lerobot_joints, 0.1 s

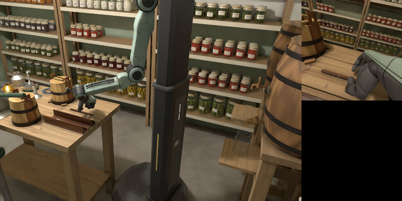R joints -51 2 78 -41 -95 145, 444 182 39, 40 3 -92, 9 -100 1, 11, tips 22 35 128, 24 77 130, 8 52 89, -13 49 79. Torso joints 823. Base. Camera -713 1124 837, 49 -75 -45, -83 -56 3
{"j1.pos": -50.6, "j2.pos": 2.2, "j3.pos": 78.5, "j4.pos": -41.0, "j5.pos": -95.0, "j6.pos": 145.2, "grip.pos": 9, "thumb_x.pos": 22.3, "thumb_y.pos": 35.0, "thumb_z.pos": 128.1, "index_x.pos": 23.6, "index_y.pos": 77.3, "index_z.pos": 129.9, "middle_x.pos": 8.0, "middle_y.pos": 52.5, "middle_z.pos": 89.5, "ring_x.pos": -13.4, "ring_y.pos": 48.7, "ring_z.pos": 79.3, "t1.pos": 823.3, "forward.pos": 0.0, "left.pos": 0.0, "turn_left.pos": 0.0}

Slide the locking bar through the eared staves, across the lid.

{"j1.pos": -50.4, "j2.pos": 2.6, "j3.pos": 75.6, "j4.pos": -40.4, "j5.pos": -93.3, "j6.pos": 147.2, "grip.pos": 10, "thumb_x.pos": 22.1, "thumb_y.pos": 35.2, "thumb_z.pos": 127.9, "index_x.pos": 23.7, "index_y.pos": 78.5, "index_z.pos": 130.1, "middle_x.pos": 8.0, "middle_y.pos": 53.0, "middle_z.pos": 89.0, "ring_x.pos": -13.4, "ring_y.pos": 48.7, "ring_z.pos": 80.0, "t1.pos": 823.3, "forward.pos": 0.2, "left.pos": 0.0, "turn_left.pos": 0.0}
